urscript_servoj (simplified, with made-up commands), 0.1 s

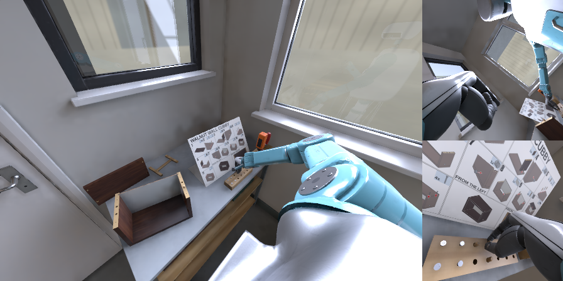R joints 27 71 -65 75 26 -29 84, 398 -583 827, 0 0 -100, 80 -60 0, 0, tips 16 42 123, 17 60 126, 6 44 67. L joints 5 27 14 123 116 -71 -60, 355 161 1192, 27 -81 -51, -3 52 -85, 0, tips 21 -44 80, 17 -48 124, 6 -44 74. Torso joints 419. Base. Head -44 37. Camera 97 -61 1491, 58 -56 -59, -70 -72 0
right: servoj([0.4766, 1.2373, -1.1410, 1.3112, 0.4620, -0.5025, 1.4600])
right: rq_move(255)
right: set_thumb([0.016, 0.042, 0.123])
right: set_index([0.017, 0.060, 0.126])
right: set_middle([0.006, 0.044, 0.067])
left: servoj([0.0922, 0.4735, 0.2384, 2.1483, 2.0284, -1.2458, -1.0392])
left: rq_move(255)
left: set_thumb([0.021, -0.044, 0.080])
left: set_index([0.017, -0.048, 0.124])
left: set_middle([0.006, -0.044, 0.074])
set_torso([0.419])
set_base([0.000, 0.000, 0.0000])
set_head([-0.7732, 0.6372])

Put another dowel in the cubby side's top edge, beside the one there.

right: servoj([0.4830, 1.2602, -1.1392, 1.3405, 0.4797, -0.5152, 1.4502])
right: set_thumb([0.017, 0.049, 0.120])
right: set_index([0.017, 0.055, 0.125])
set_head([-0.7705, 0.6383])
